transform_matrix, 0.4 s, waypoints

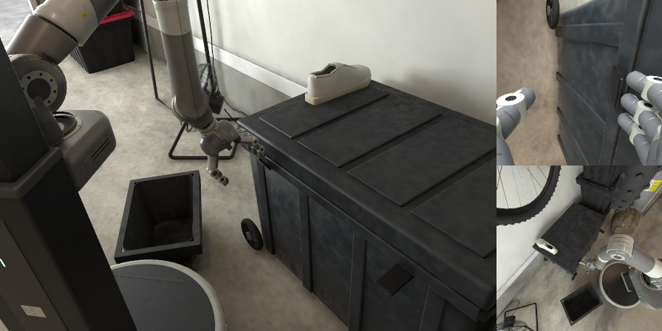R 448 -278 551, 31 -31 -90, 64 -64 44, 110, tips 0 -68 176, 30 66 178, 0 65 179, -30 66 178. Camera -567 -595 1273, 79 23 -57, 20 -97 -10
matrix: 0.705 0.637 0.313 0.448 0.709 -0.635 -0.305 -0.278 0.004 0.437 -0.900 0.551; gripper: 0.110; thumb: 0.000 -0.068 0.176; index: 0.030 0.066 0.178; middle: 0.000 0.065 0.179; ring: -0.030 0.066 0.178

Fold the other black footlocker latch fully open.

matrix: 0.705 0.642 0.302 0.466 0.709 -0.640 -0.296 -0.296 0.003 0.423 -0.906 0.541; gripper: 0.109; thumb: 0.000 -0.067 0.176; index: 0.030 0.065 0.178; middle: 0.000 0.066 0.178; ring: -0.030 0.062 0.178
